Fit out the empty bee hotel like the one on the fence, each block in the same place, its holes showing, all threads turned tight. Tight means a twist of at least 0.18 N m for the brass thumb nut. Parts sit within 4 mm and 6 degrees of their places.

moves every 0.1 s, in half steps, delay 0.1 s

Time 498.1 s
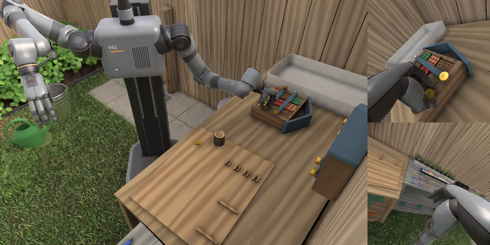C543 R368650432500600500537500407096t517487622i529606623m506607625r482607621e312596531 L587714501500600500413500450024t517473624i525432624m506433624r487460566e511699552

L500500500500502500500t500495500i500504500m500504500
L500500500500510500500t499500500i500504500m500499500
L500500500500524500500i500505500m500499500
L498502499500556500500t500493498i500502499m500503499
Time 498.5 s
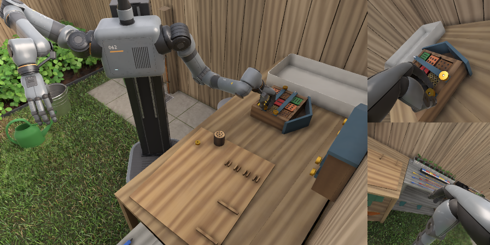C543 R368650431500600500537500407096t517487622i529606623m506607625r482607621e312596531 L587714500500600500411500455020t517472624i525436625m506434625r487460566e511698554

L498502499500588500500t502483495i500505498m500509497r500500498e486466592
L497500501500602500500t503476492i499508497m500512496r500500497
L497498501498602499500t502474490i499510496m500513495
L497498501498604499500r500500497e502436582
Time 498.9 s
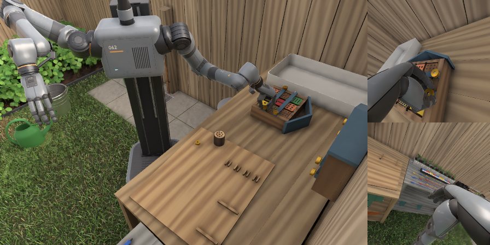C543 R367650432500600500537500407096t517487622i529606623m506607625r482607621e312596531 L587714500499600501401499517015t518468623i525438624m506435624r487460564e508689573

L498500499498604499500t501476491i499510497r500500497
L500500500497604501500r500500497
L500498500497604501500r500500497
R500500500 L501498498497602501500e551454506
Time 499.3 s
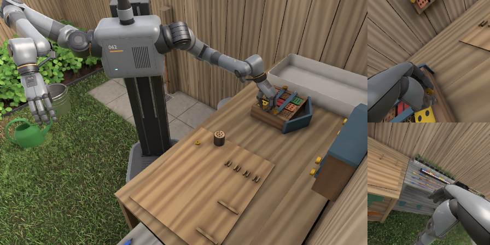C543 R368650432500600500537500407096t517487622i529606623m506607625r482607621e312596531 L587714501500600502433499575015t517468623i525438624m506435624r487460561e512677584

L501498498497604501500r500499497e552484478
L499498497497604501500
L500496496497604501500
L502496496497606501500r500499499
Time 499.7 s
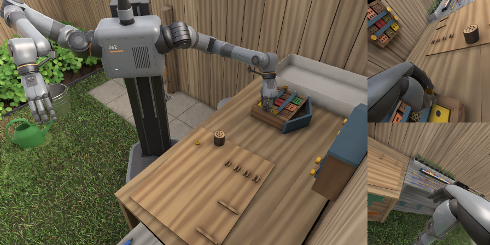C543 R368650432500600500537500407096t517487622i529606623m506607625r482607621e312596532 L587714501501600501513499599015t517468623i525439624m506436624r487459557e528669580

L502496496497606501500
L500496496497604501500e571462433
L500494496499604502500e568452432
L500494496500604500500e566432435
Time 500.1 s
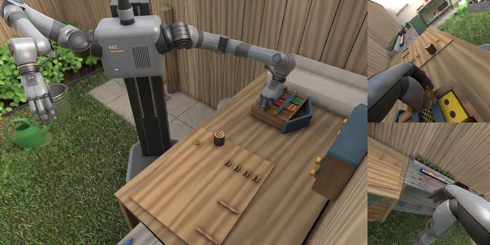C543 R368649432500600500537500407096t517487622i529606623m506607625r482607621e312595532 L588714502501600500578500562015t518468623i525439624m506436624r487458557e543661567

L500494496500596500500e558418440
L499494497500562500500e537440459
hold
R498500499 L496494498
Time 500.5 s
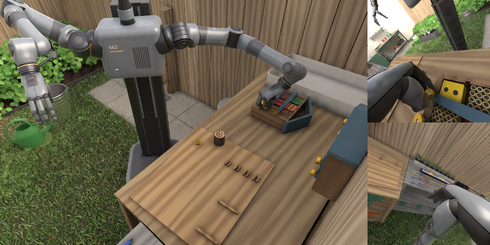C543 R368650432500600500537500407096t517487622i529606623m506607625r482607621e312596532 L588714501500600500599500513015t518468624i525438624m506436624r487458557e550650559

hold
L498498499
hold
hold
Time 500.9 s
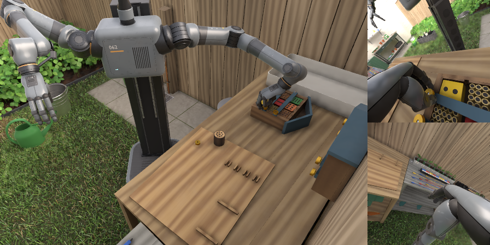C543 R368650432500600500537500407096t517487622i529606623m506607625r482607621e312596531 L588714501501600500599500511015t518468623i525438624m506436624r487458557e551650559

L498498499
Lt500479492i500508497m500510495r500499500
L496496498t500491497i500503499m500505498
L496494495500498500500t500501500i500499500m500499500r500501500
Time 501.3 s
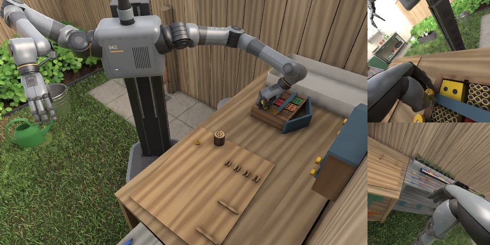C543 R368650432500600500537500407096t517487622i529606623m506607625r482607621e312596531 L588714501501600500599499511015t518469623i525438624m506436624r486457557e550650559

L496494495500490500500r500501500
L497494496500480500500t500501500i500498500m500498500
L496498498500452500500t500501500i500497500m500497500
L496500498500418500500t500503499i500495500m500495500
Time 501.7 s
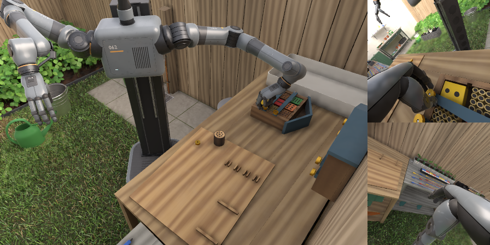C543 R368650431500600500537500407096t517487622i529606623m506607625r482607621e312596531 L588713501501600500595499530022t518473624i525436624m506433624r487458557e549651562

L496500498502400501500t499506499i501493500m500494500r500501505e457514573
L496500498501398503500t499506499m500497500e443532574
L499500497500396500500r500501505e428556568
L500500496500396500500t499501500r500500505e416574557
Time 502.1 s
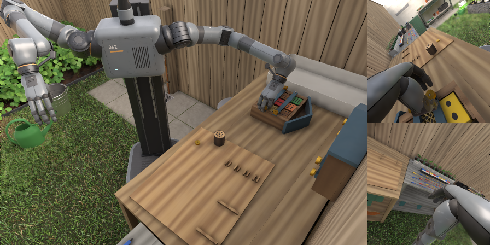C543 R368650432500600500537500407096t517487622i529606623m506607625r482607621e312596531 L587714501500600501549499587034t517479623i526429624m506429624r487459562e537658577

L500500496500396500500t500499500r500500505e417564547
L500500496501398498500e416568531
L502500496501398498500e422560520
L502500496500398500500
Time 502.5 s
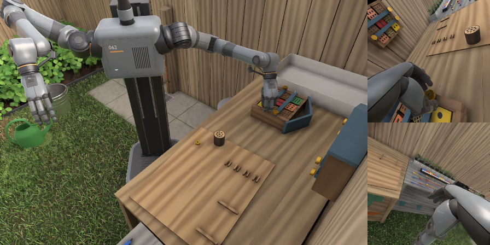C543 R368650432500600500537500407096t517487622i529606623m506607625r482607621e312596531 L588713500500600501474499597033t517479623i526429624m506429624r487459566e520672584

L502500496500400500500e444552491
L502500496501398498500
L502502496503396499500
L504500497503396499500
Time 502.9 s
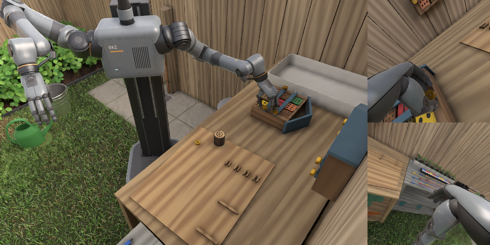C543 R368650432500600500537500407096t517487622i529606623m506607625r482607621e312596531 L588713500499600500415499553033t517479623i526429624m506429624r487459567e510684579

L504500497503396499500
L504500497503398499500
L504502500503396499500
L504500502504398500500
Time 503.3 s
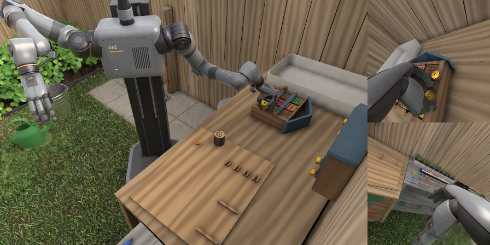C543 R368650432500600500537500407096t517487622i529606623m506607625r482607621e312596531 L588713500500600499402500478033t517479623i526429624m506429624r487459567e510696560

L500500500504432502500
L499498497502472501500
L500500500503494499500
hold
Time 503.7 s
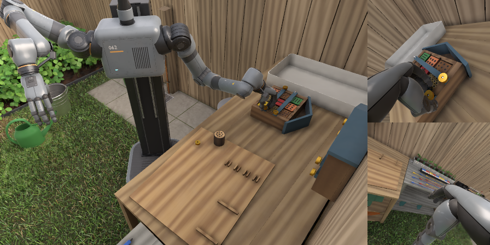C543 R368650431500600500537500407096t517487622i529606623m506607625r482607621e312596531 L588714500500600500414500450033t517479623i526429624m506429624r487459567e512699550

hold
L496502503m500501500
L494502503t500496500i500503500m500505500
L495502504
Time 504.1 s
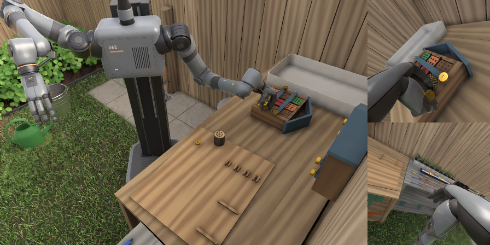C543 R368650431500600500537500407096t517487622i529606623m506607625r482607621e312596531 L588714500500600500414500450031t517478623i526430624m506430624r487459567e511699551

L498500504500502500500i500503501m500505500
Lt500497501i500503501m500505500
L500500500500502500500i500504500m500505500
L500500500500510500500t500496500i499506500m500505500
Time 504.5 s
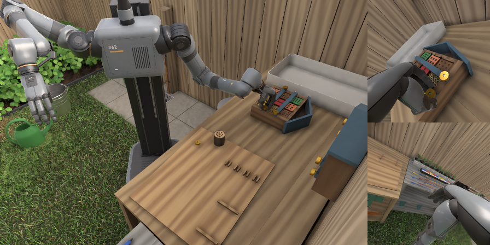C543 R368650432500600500537500407096t517487622i529606623m506607625r482607621e312596531 L588714501500600500413500451022t517474624i525434625m506436625r487459567e511699552

L498500499500524500500t500495500i499506500m500499500
L497502496499556502500t500499500i500505500e492482559
L497502496499584502500t500490497i500505498m500507497r500500499
L496500498500598500500t501481494i499508497m500514495r500500497
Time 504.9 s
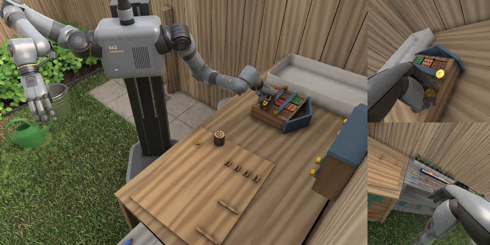C543 R368650432500600500537500407096t517487622i529606623m506607625r482607621e312596531 L588714500499600501401499487018t517471624i525438625m506435625r487459566e509695563

L496500500498600499500t503472489i499513494m500518492e491448590
L496500500498602499500r500500497
L496498500497602501500t502473489m500518492r500500497
L496498500497602501500i499512496r500500497
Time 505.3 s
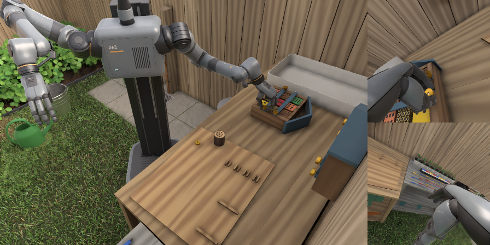C543 R368650432500600500537500407096t517487622i529606623m506607625r482607621e312596531 L587714501500600502419499558015t518469623i525439624m506437625r487459562e510683580

L497500501497600501500r500500497
L497500501497600501500
L497498501497600501500r500499497e558452497
L498498499497602501500
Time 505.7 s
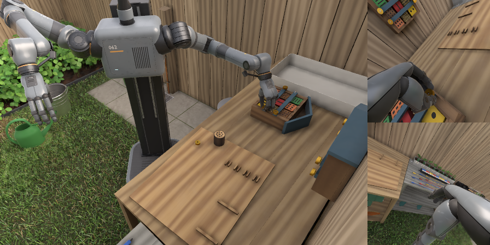C543 R368650432500600500537500407096t517487622i529606623m506607625r482607621e312596531 L587714501501600501480499598015t518469623i525439624m506437625r487459559e521669585

L498498499497602501500
L500496500497600501500r500499498
L500496500500600500500
L500496500500600500500
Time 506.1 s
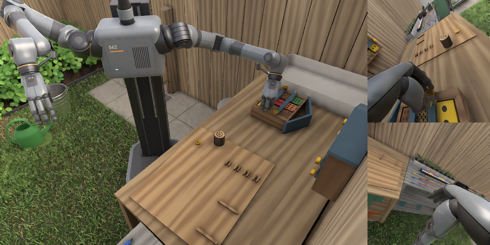C543 R368650432500600500537500407096t517487622i529606623m506607625r482607621e312596531 L587714501501600500552500586015t518470623i525440624m506438625r486458556e535664575

L501496498500602500500
L501494498500602500500e560456432
L500494500500594500500e560426441
L500494500500558500500e536442465
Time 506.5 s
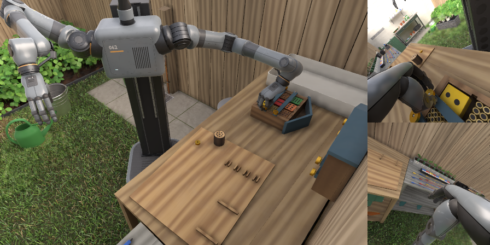C543 R368650432500600500537500407096t517487622i529606623m506607625r482607621e312596531 L588714501500600499596500529014t519470623i525439624m506438625r486458556e548655562

L500494500502522501500
Lt498473489
hold
Lt498479493i499509497m500512495
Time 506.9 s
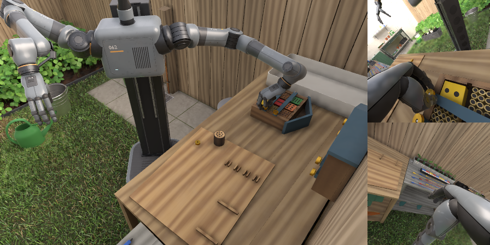C543 R368650432500600500537500407096t517487622i529606623m506607625r482607621e312596531 L588714501500600500598500520014t519469623i525439624m506438625r486458556e549652560

L498496499t499493498i500503499m500504498
L498496499498498499500t500501500i500499500m500500499
L498496499500494500500t500501500i500499500m500499500
L498496499500490500500t500501500i500498500m500499500
L501498498500488500500t500501500i500498500m500498500
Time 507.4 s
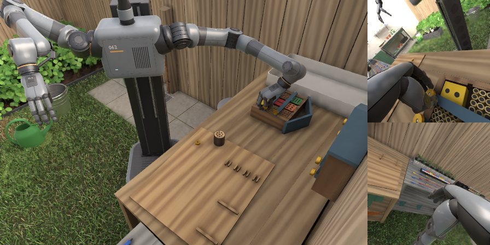C543 R368650432500600500537500407096t517487622i529606623m506607625r482607621e312596531 L588714501500600500597500523019t520472624i525437625m506436625r486458556e549652561

L501500498500482500500t500504500i501494500m500494500r500501502
L499500497501448498500t498507500i501493500m500492500r500501505e482504538
L496502498503410499500t497506500m500494500r500501505
L497500501502392501500t498502500i500497500r500501506
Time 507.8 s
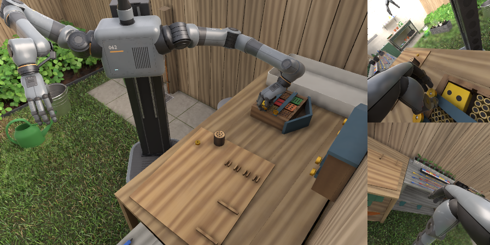C543 R368650431500600500537500407096t517487622i529606623m506607625r482607621e312596531 L588714500501600500587499550031t519477624i526431625m506430625r487459559e545654568

L498500499500390500500r500501505e429546576
L499500497500390500500t499499500i500499500r500501504e415566564
L500500496500388500500r500500503e406576550
L500502496501388498500e412562539
